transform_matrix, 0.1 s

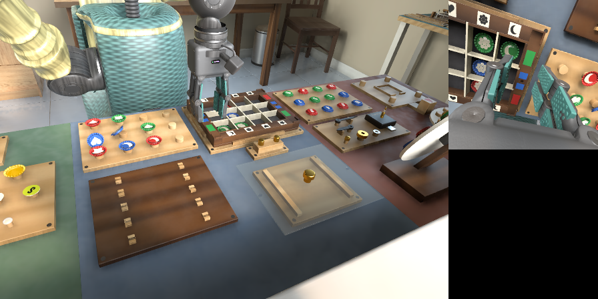R 529 67 61, 0 1 -100, 0 -100 -1, 43. Camera 1049 -156 381, -70 37 -61, 41 91 7
matrix: 1.000 0.002 0.003 0.529 0.001 -1.000 0.009 0.067 0.003 -0.009 -1.000 0.061; gripper: 0.043

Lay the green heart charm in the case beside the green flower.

matrix: 1.000 0.002 0.000 0.514 0.002 -1.000 0.002 0.016 0.000 -0.002 -1.000 0.061
